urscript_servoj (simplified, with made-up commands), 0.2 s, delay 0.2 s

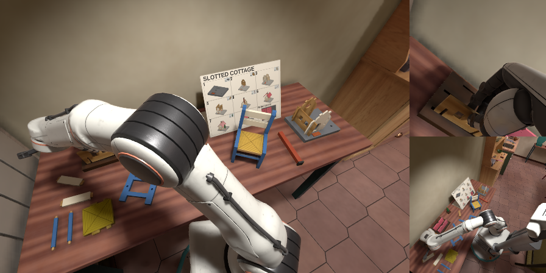R joints -60 31 89 -61 47 61, 504 557 111, 8 -6 -99, 95 29 6, 0, tips 22 55 176, 35 75 178, 10 77 177, -14 57 87, -30 57 78. Torso joints 485. Base. Camera 17 151 726, 63 -7 -78, -10 -99 0
servoj([-1.0385, 0.5494, 1.5461, -1.0565, 0.8287, 1.0600])
rq_move(255)
set_thumb([0.022, 0.055, 0.176])
set_index([0.035, 0.075, 0.178])
set_middle([0.010, 0.077, 0.177])
set_ring([-0.014, 0.057, 0.087])
set_little([-0.030, 0.057, 0.078])
set_torso([0.485])
set_base([0.000, 0.000, 0.0000])

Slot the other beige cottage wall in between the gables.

servoj([-1.0384, 0.5204, 1.5196, -1.0223, 0.8744, 0.9825])
set_thumb([0.026, 0.090, 0.160])
set_index([0.030, 0.058, 0.171])
set_middle([0.008, 0.061, 0.169])
set_ring([-0.014, 0.059, 0.082])
set_little([-0.030, 0.058, 0.075])
